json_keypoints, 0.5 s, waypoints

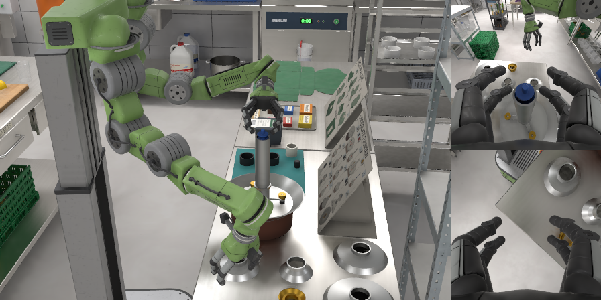R 378 -493 177, -19 28 -94, 82 58 1, 75, tips 18 -45 147, 18 45 147, -18 45 146, -18 -45 147. L 483 -66 372, -11 -90 -42, -99 12 0, 63, tips 19 40 146, 18 -39 147, -18 -32 146, -18 32 146. Base. Camera 368 -1615 1149, 0 87 -48, 100 -1 -3
{"right": {"points": [400.4, -526.8, 289.7, 339.1, -520.4, 176.4, 416.3, -465.6, 177.2], "thumb": [18.5, -45.2, 146.8], "index": [18.4, 45.5, 146.8], "middle": [-18.4, 45.3, 146.4], "ring": [-18.4, -45.2, 146.7]}, "left": {"points": [496.0, 42.2, 422.1, 441.5, -61.1, 372.2, 524.4, -71.0, 372.1], "thumb": [18.5, 40.3, 146.4], "index": [18.4, -39.2, 146.9], "middle": [-18.4, -31.7, 146.1], "ring": [-18.4, 31.6, 146.0]}, "base": [0.0, 0.0, 0.000]}

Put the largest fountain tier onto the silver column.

{"right": {"points": [400.5, -526.3, 289.9, 339.1, -520.0, 176.6, 416.5, -465.0, 177.5], "thumb": [18.2, -45.2, 146.7], "index": [18.4, 45.2, 146.8], "middle": [-18.4, 45.0, 146.7], "ring": [-18.4, -45.5, 146.7]}, "left": {"points": [482.2, 125.3, 431.3, 442.5, 14.2, 379.0, 537.3, 20.8, 379.3], "thumb": [18.5, 45.4, 146.8], "index": [18.4, -44.8, 146.8], "middle": [-18.4, -44.9, 146.9], "ring": [-18.4, 44.7, 146.8]}, "base": [0.0, 0.1, 0.000]}
